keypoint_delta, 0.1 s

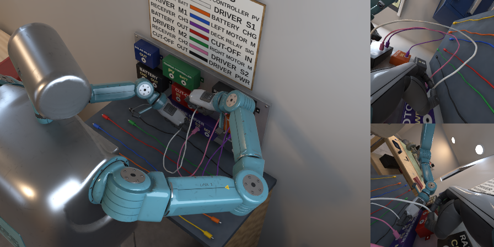R 41 1043 1004, -12 89 44, -82 -34 46, 0, tips 18 37 106, 19 53 108, 7 44 65. L -3 1230 1075, 32 93 16, -79 18 59, 0, tips 18 -36 106, 19 -53 108, 6 -44 67. Base. Camera 1308, 0 74 67, 100 0 0

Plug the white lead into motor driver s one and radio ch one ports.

R500500500t500503499i501497498m500500500 L502502502502498505502498505t500496498i501504498m500500499 B500500500
